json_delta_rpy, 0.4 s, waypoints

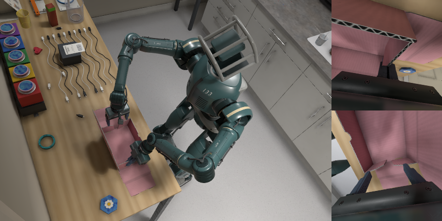R 502 -87 106, -2 0 -100, 100 3 -2, 89. L 527 131 45, 61 2 -79, -3 100 0, 2. Base. Camera 801 602 1415, -36 -42 -83, -89 43 17

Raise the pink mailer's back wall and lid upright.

{"right": {"position": {"x": 7.9, "y": -0.7, "z": -23.4}, "rotation": {"roll": -0.4, "pitch": -0.1, "yaw": 0.1}}, "left": {"position": {"x": 1.0, "y": 0.6, "z": -7.5}, "rotation": {"roll": -0.1, "pitch": 1.1, "yaw": -0.2}, "grip": 0.00}, "base": {"forward": -0.1, "left": 0.0, "turn_left": 0.0}}
